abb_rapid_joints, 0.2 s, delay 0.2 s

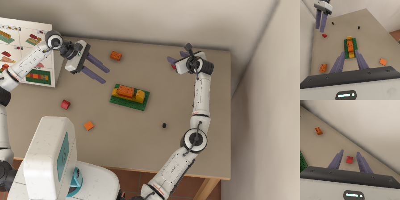R joints 91 28 -83 36 -66 58 -41, 770 -222 82, 53 49 -69, 67 -74 -1, 54. L joints 90 31 -72 69 -61 79 -52, 564 44 139, -1 -71 -71, -100 2 0, 42. Torso joints 205. Base. Camera -165 -304 1520, 43 9 -90, 24 -97 2
T_ROB_R: MoveAbsJ [90.9,28.1,-83.0,36.3,-66.5,57.7,-41.3], vmax, fine, tool0;
T_ROB_R: g_MoveTo 54.2;
T_ROB_L: MoveAbsJ [90.3,30.8,-72.0,68.9,-61.1,79.0,-52.0], vmax, fine, tool0;
T_ROB_L: g_MoveTo 42.3;
Set_torso [205.1];
Set_base [0.0,0.0,0.0];

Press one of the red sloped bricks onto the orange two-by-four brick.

T_ROB_R: MoveAbsJ [88.9,28.3,-83.3,37.0,-67.0,54.7,-41.1], vmax, fine, tool0;
T_ROB_L: MoveAbsJ [90.3,30.8,-72.0,68.6,-61.0,79.4,-52.2], vmax, fine, tool0;
Set_base [0.1,0.0,0.0];
